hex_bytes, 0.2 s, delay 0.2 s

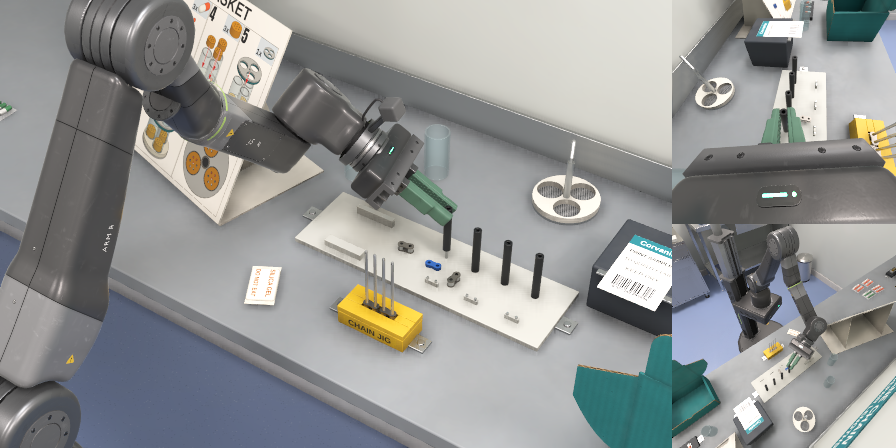R 110 971 1119, 76 56 -32, -39 0 -92, 9. Camera 1062, -2 66 75, 100 3 0

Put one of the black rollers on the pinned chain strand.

92D9916FB76080B86EFFF
